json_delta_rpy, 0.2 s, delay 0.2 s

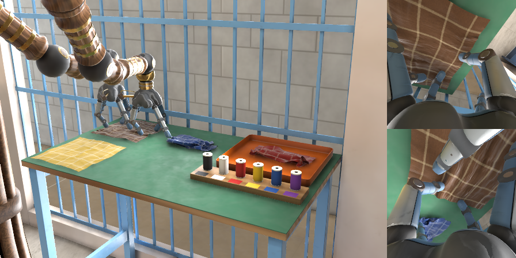R 760 23 0, 0 0 -100, 93 -38 0, 55, tips 0 -37 179, 143 0 160, 0 37 179, -146 0 158. L 766 218 1, 0 0 -100, -93 38 1, 56, tips 0 38 179, 145 0 159, 0 -38 179, -143 0 160. Base. Camera -658 -1056 618, 81 49 -33, 51 -86 -2

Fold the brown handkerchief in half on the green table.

{"right": {"position": {"x": 0.2, "y": -1.0, "z": -0.3}}, "left": {"position": {"x": 0.2, "y": 0.0, "z": -1.2}}}
